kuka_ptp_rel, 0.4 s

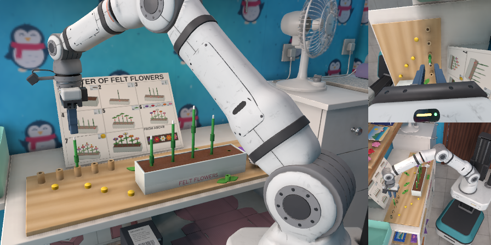R joints 39 41 70 0 69 -64, 563 -409 164, 0 0 -100, 42 -91 0, 24. Torso joints 395. Base. Camera 269 420 454, -2 -95 -31, -100 2 1

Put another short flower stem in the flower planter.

PTP_REL {A1 -0.05, A2 2.74, A3 3.61, A4 0.02, A5 -6.35, A6 0.01}
